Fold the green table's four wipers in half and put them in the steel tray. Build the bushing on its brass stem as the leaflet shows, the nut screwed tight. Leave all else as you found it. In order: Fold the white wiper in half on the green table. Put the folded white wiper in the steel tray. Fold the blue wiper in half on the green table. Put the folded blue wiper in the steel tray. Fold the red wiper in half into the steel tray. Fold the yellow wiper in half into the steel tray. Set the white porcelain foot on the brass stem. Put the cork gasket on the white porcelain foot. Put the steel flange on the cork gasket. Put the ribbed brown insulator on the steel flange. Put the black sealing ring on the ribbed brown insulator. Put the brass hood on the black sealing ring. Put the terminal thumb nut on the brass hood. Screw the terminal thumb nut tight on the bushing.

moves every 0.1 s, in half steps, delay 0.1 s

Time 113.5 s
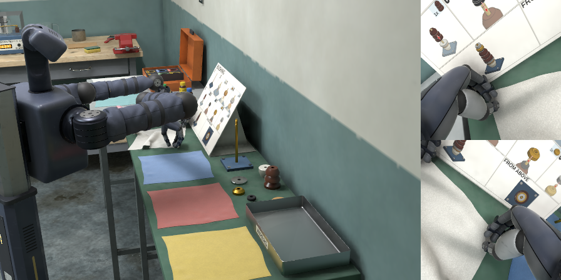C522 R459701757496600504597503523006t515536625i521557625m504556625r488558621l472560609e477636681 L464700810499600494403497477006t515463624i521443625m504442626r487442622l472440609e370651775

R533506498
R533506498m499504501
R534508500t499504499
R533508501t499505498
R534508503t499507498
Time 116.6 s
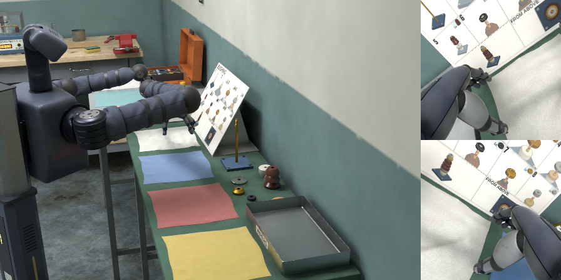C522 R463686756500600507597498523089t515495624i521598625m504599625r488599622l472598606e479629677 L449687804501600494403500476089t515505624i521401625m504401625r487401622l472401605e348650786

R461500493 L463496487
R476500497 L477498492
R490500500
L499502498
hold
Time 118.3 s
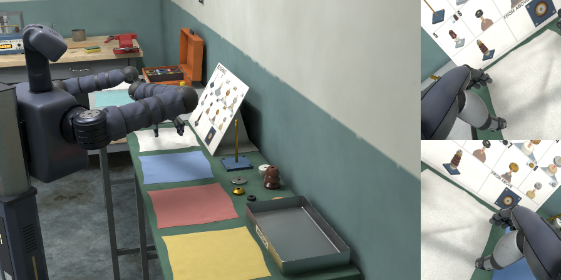C522 R454688754500600508597498523077t515503625i521594626m504596625r488597622l473594607e477630680 L442689801503600493403501476078t515497625i521406626m504404625r487403622l472403606e339652788

R502528503 L507528503499500498500m500500501
R501530502m500501500 L507528503t500508499m500499500
R501528504 L507528503
R501528504503498500500 L506526501
R501524502 L504524502499502498500
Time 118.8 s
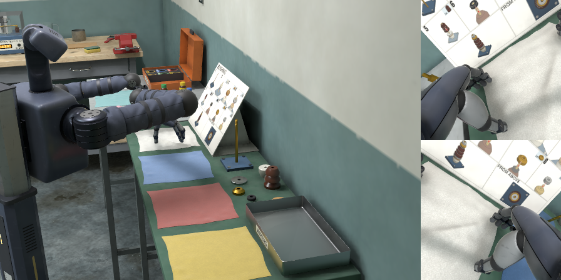C522 R455696756500600508597498523083t515498624i521596625m504596625r488597622l473594607e477633681 L443696802503600492403501476083t515502624i521404625m504404625r487403622l472403606e340656787

R503518500 L503516500
R501512502 L503512500
hold
R500502500
R500500500
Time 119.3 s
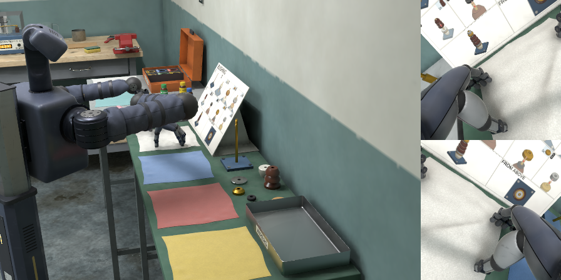C522 R455700756500600509597498524083t515498624i521596625m504596625r488597622l473594607e477636681 L444700802504600492403502477083t515502625i521404625m504404625r487403622l472403606e341658786

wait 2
R500500500 L500502500
R500502500 L500504500
R500504500 L500506500
R500504500 L499506498
L499508498
R500502500
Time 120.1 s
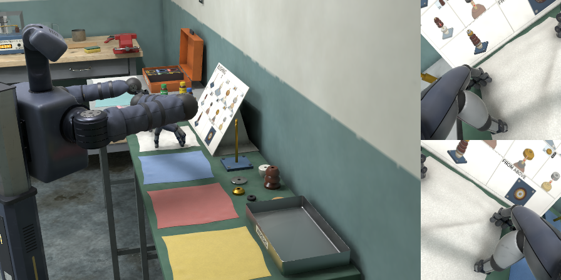C522 R455700756500600509597498524083t515498624i521596625m504596625r488597622l473594607e477637681 L444700802504600492403502477083t515502625i521404625m504404625r487403622l472403606e340658786

R500504500 L500510500
hold
R500504500
L499510498
R501506502
hold
Lt501500500
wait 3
Rt499500500
Lm501500501
L500510500499500498500t502500500
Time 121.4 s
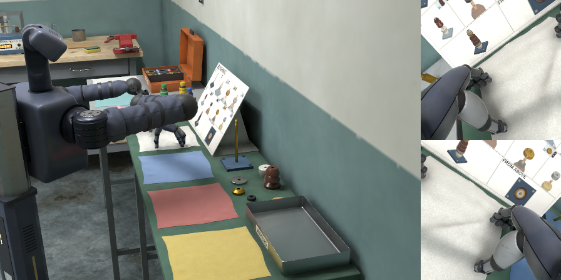C522 R455701756500600509597498524084t515498624i521596625m504596625r488597622l473594607e477637681 L444700802504600492403503477083t514502624i521404625m504404625r487403622l472403606e341658786

hold
hold
Rm500501500
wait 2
Rt500509500i500491500m500491500r500492500l499491502 Lt501491500i500509500m500507499r500507500l501507503
Rt500512500i500487500m500488500r500488500l499487502 Lt500487500i500513500m500511499r500511500l501511503
Rt500512500i500487500m500488500r500488500l499487501 Li500513500r500511500l500511503
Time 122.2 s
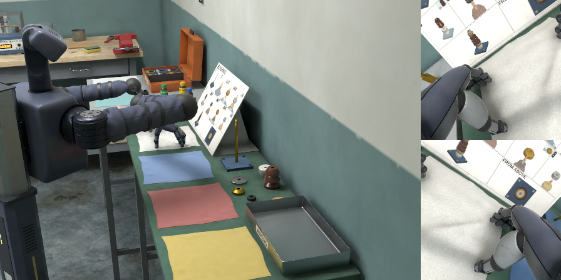C522 R455701756500600509597498524082t515498624i521595625m504596625r488595622l473591608e477637682 L444700802505600492403503477082t515502624i521406625m504404626r487405622l472404607e340659786

Rt500513500i500488500m500488500r500488500 L502510499t500498500i500512500m499512500r500511500l500512501
Rt500513500i500495500m500488500r500495500l500500499 Li500505500m499512500r500510500l500505500
Rt500512500i500495500r500495500l500500499 Li500505500r500505500l500503500
Ri500496500m500498500r500496500 Lt501486501i500503500m500501500r500503500l500501500
Rt502526496i500485498m500494499r500494500l500497500 Lt502468498i500512498m501504499l500502500
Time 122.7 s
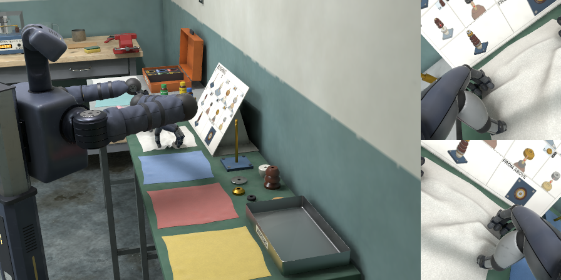C522 R455701756500600509597498524055t515510624i521579625m504582625r488580622l472579609e477637681 L444700802505600492403503477067t514501624i521422625m504418625r487421622l473419609e340659786

Rt504542488i500477494m500488497r500494500l500497500 Lt504451492i500520496m501509498r500502500
Rt504543485i500476494m500485497r500494500l500495500 Lt504448489i500521495m500512498r500503500l500503500
Rt502523491m500486498r500491500l500491500 Lt504457485i500520494m500515497r500509500l500509500
R500504500t500503500i500492499m500491500r500490500l500490500 Lt502485494i500513497m500514499r500514500l500514500
Rt499496503i499494500m500495501r500491500l500491500 Lt500498500i499509499r500513500l500513500
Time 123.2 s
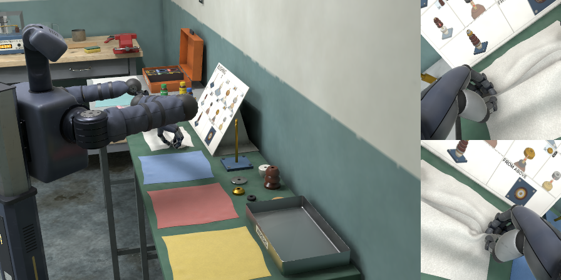C522 R456701756500600509597498524004t517546617i521560622m504570623r488571622l472573609e477637681 L445701802505600492403503477006t517455617i521441622m504428623r487426622l473424610e340659786

Rt499492504i499496500r500497499l500493500 Lt500505503i499507500m500504501r501504499l500510500
Rt499492504i500497501r500498499l500494500 L496508501t499508504i499505500m500501502r501505498l500507500
Rt499492504i500499501m500497501r500499500 Lt499509504i500504500l500506500
Rt499493502m500498501r499500500 Lt499508503i500502501r500501500l500505500
Rm500497501l500498500 Lt499506502i500500501
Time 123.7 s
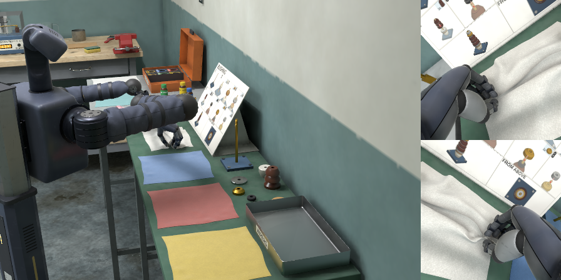C522 R456701756501600509597497524010t516537622i521557624m504567624r488564621l472561609e477637681 L445701801506600492403504477005t516462621i521446623m504438623r488435621l472440610e340659786

Rt499497501r500499500l500498500 Lt499505502m500501501r500499500l500502500
Rt500498501r501500500 Lt499505501l500502500
Rt500498501i500501500 Lt499505501
Lt499505502r500499500
Rt501507498i500496499m500495499r500499500 Lt500495499i500504499m500504500r499500500
Rt502522492i500488496m500491498r500498499 L496508501t502481493i499512495m500507498r500502500
